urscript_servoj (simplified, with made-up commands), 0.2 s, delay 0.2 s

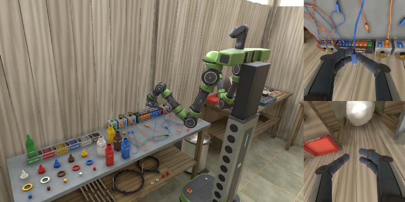R joints 25 12 131 -36 -104 -115, 483 -460 270, 43 -11 -90, 19 98 -3, 23, tips 0 -21 146, 12 19 147, -12 19 147. L joints 35 8 130 5 -99 -128, 487 399 246, 44 -38 -82, 35 91 -23, 5, tips 0 11 143, 12 -10 146, -12 -12 146. Torso joints 698. Base. Camera -673 1376 902, 71 -60 -38, -63 -78 5
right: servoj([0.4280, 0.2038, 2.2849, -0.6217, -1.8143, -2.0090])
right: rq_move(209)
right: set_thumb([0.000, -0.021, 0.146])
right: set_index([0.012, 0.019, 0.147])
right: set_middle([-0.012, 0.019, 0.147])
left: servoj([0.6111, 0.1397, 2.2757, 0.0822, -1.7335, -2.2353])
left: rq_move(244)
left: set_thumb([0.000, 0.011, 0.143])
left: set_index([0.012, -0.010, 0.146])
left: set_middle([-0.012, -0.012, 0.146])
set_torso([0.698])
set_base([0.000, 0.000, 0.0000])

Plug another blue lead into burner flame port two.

right: set_index([0.012, 0.020, 0.147])
left: servoj([0.4321, 0.1843, 2.0094, -0.3207, -1.5576, -2.2126])
left: rq_move(255)
left: set_thumb([0.000, -0.010, 0.132])
left: set_index([0.012, 0.009, 0.137])
left: set_middle([-0.012, 0.007, 0.137])
set_base([0.000, 0.000, -0.0002])
